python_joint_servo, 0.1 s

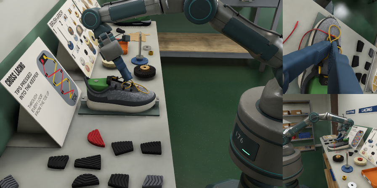R joints 29 54 53 12 106 -20, 571 -247 972, -37 44 -82, 24 90 37, 1. Torso joints 118. Base. Camera 849 650 1502, -29 -79 -54, -94 34 2
arm.servo_j([0.511, 0.944, 0.923, 0.208, 1.846, -0.353])
arm.gripper.move(0.001)
torso.move(0.118)
base.move(0.000, 0.000, 0.000)

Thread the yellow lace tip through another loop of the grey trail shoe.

arm.servo_j([0.476, 0.944, 0.909, 0.115, 1.855, -0.344])
arm.gripper.move(0.000)
